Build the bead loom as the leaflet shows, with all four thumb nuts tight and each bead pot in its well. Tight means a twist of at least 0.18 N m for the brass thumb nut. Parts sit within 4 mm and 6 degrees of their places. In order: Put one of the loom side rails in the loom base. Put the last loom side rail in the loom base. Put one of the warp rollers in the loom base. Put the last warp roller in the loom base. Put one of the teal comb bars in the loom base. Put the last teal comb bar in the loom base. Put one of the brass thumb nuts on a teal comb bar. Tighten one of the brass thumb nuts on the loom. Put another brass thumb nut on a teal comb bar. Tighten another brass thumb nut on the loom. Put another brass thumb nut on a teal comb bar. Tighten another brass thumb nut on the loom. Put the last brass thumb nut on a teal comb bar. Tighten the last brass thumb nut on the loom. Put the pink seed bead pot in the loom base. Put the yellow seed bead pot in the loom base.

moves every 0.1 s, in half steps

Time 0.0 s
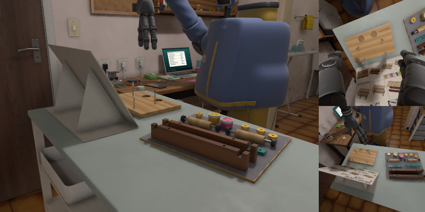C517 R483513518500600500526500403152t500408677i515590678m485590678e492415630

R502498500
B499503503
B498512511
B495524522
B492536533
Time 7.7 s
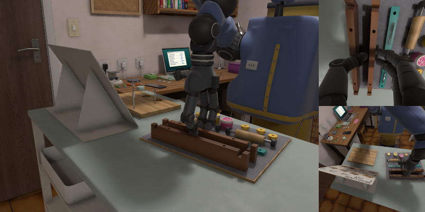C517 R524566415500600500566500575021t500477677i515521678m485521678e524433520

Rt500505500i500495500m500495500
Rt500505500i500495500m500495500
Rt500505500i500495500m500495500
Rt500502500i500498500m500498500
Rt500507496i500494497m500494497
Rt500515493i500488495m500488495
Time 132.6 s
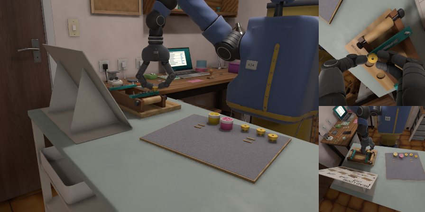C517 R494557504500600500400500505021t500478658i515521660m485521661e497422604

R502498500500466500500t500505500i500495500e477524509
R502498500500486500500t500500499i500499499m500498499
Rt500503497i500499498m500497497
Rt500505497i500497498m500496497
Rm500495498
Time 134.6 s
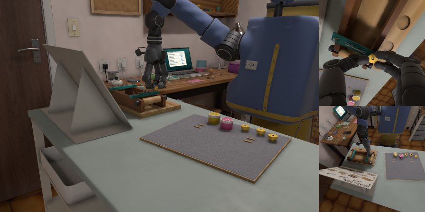C517 R493557504500600500555500584012t500482658i515517660m485517661e483438608

R502498500500594500500
R504498499500594500500e489516506
R504498499500596500500
R504498499500596502500e488516504
R504498499500594500500
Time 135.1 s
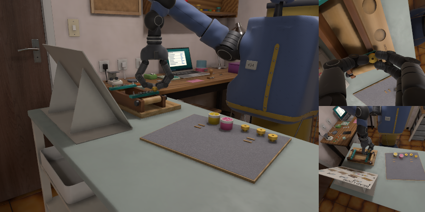C517 R493557504500600500600500510012t500482658i515517660m485517661e481442609

R504498499500594500500e488516504
R504498499500594500500
R504498499500594502500e490516503
R504498499500594500500
R504498499500594500500e490516503
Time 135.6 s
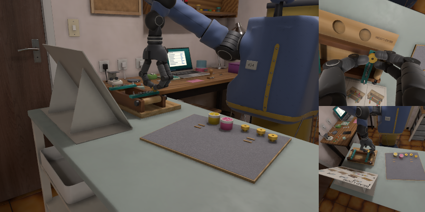C517 R493558505500600500571500429012t500481658i515516660m485517661e478446610

R504498499500596500500t500507497i500495498
R504498497500596500500e490514503
R504498497500594500500
R504498497500594500500e492512503
R504498497500594500500i500496498
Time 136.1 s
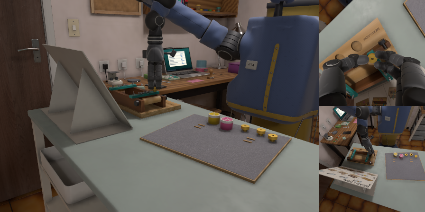C517 R493558505500600500489500401012t500481659i515516660m485517661e476448610

R504498499500594500500t500506497m500493496
R504498497500578500500t500503499i500498499m500497498e498502502
R504500497500554500500t500499500i500501500m500501500e512478500
R504498499500530502500t500498500i500502500m500502500e514476500
Rt500497500i500504500m500503500
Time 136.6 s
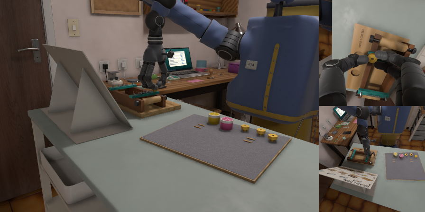C517 R494558504500600500435500424013t500481658i515516660m485517661e478446609

Rt500496500i500504500m500504500
Rt500498500
Ri500502500
R502496500500490500500
R502494500500474500500m500500499
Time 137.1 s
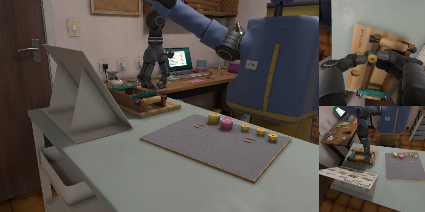C517 R494558504500600500436500423021t500477658i515521660m485521661e478446609

R502494500500450500500e503494504
R502494500500424500500
R502496500500410500500e506490503
R502498500500406500500
R500498500500404502500e506490501
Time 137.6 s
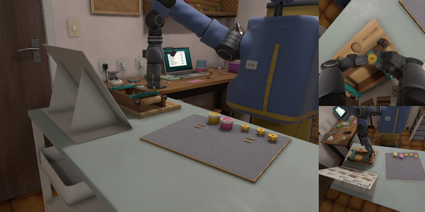C517 R493557504500600500499500400021t500477658i515521660m485521660e480443610

R500498500500404502500
R502496500500404500500e508490501
R502496498500406500500
R502496498500406500500e508488499
R502498498500404500500
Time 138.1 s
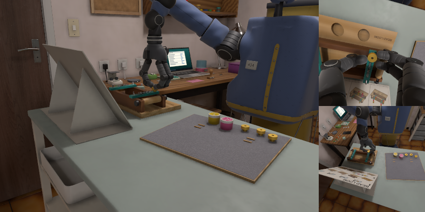C517 R493557504500600500572500430021t500477658i515521660m485521660e482440609

R502498498500404502500e508488497
R502498500500404502500
R504496499500404500500e510488499
R504498499500406500500
R502496498500406500500e510486497
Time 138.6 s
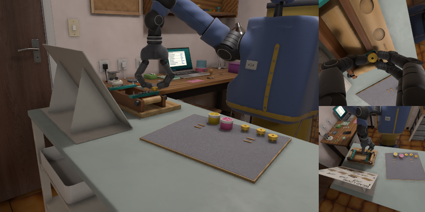C517 R493557504500600500599500513021t500477658i515521660m485521660e485436608

R502496498500404500500
R504498497500404502500e510488497
R504498499500406502500
R504496499500406500500e510486499
R504496499500404500500
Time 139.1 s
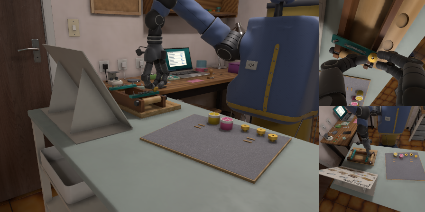C517 R493557504500600500544500590021t500477658i515521660m485521660e488431607

R504498499500404500500e512486496
R504498499500406500500
R504496499500406500500e512486498
R504496501500404500500
R504498501500404500500e512486496
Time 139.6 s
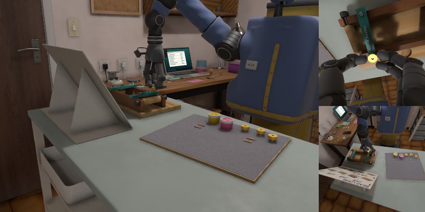C517 R493557504500600500457500590021t500477658i515521660m485521660e492427606

R504498501500404500500
R504498499500406500500e512486496
R502500500498406500500
R502500502498408500500
R502500502500430500500e496504501
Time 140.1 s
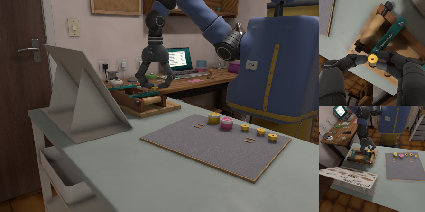C517 R494558504500600499403501524021t500477658i515521660m485521660e495423605

R504500499500458502500e482520502
R504500499500480502500
hold
hold
Rt500504500i500496500m500496500
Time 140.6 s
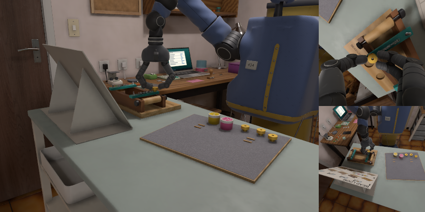C517 R494558504500600500400500504021t500477658i515521660m485521660e494425605

Rt500505500i500495500m500495500
Ri500495500
Rt500499500i500495500m500495500
Rt500501499i500499499m500498499
R502498500t500506496i500495497m500495497
Rt500511494i500492495m500492495
Rt500509495i500494496m500493496
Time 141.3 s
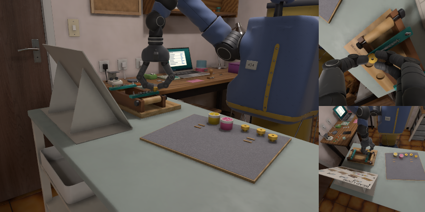C517 R494558504500600500400500504013t500481658i515516660m485517660e494425605

Rt500509496i500493497
hold
Rm500492496
Rt500508496
hold
R502498500500506500500e484516504
R502498500500540500500e461544511
R502498498500576498500t500509496i500492496m500491496
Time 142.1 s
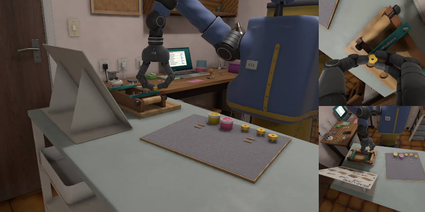C517 R494558504500600500403500524013t500481658i515516660m485517660e490429606

R502498498500592498500
R502498498500598500500t500510494i500491495m500491495
R502498498500600502500t500511494i500490495m500490495e486518500
R502498498500598500500t500512493m500489494
R502498498500598500500e486518502
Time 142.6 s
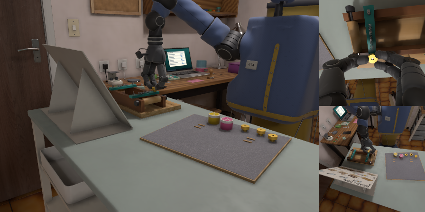C517 R493558504500600500451500587013t500481658i515516660m485517660e485435607

R502498500500598500500
R502496500500598500500e488518504
R502496500500598500500
R502496500500600500500e486518504
R502496500500600500500
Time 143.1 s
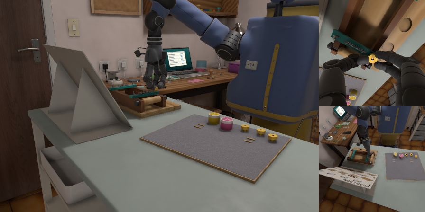C517 R493558504500600500541500591013t500481658i515516660m485517660e482439608

R502496500500598500500e488518504
R502496500500598500500
R502496500500596500500e490514503
R502496500500592500500e500498502
R502496500500590502500
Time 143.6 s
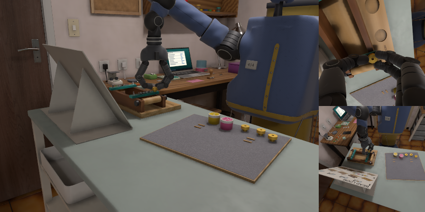C517 R493558504501600500599499516013t500481658i515516660m485517661e481441609

R502496500500592502500e494510503
R502496500500586500500
R502496500500572500500
R502496500500556500500e494510503
R502496500500542500500
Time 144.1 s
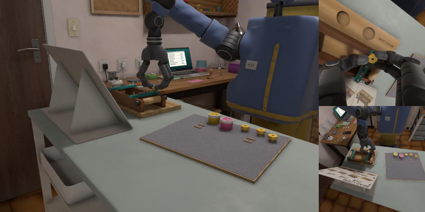C517 R493558505501600500587500451013t500481658i515516660m485517660e479444609

R502496498500534500500
R502496498500532502500
R504496499500532502500
R504496499500532500500e496504503
R504496499500528500500
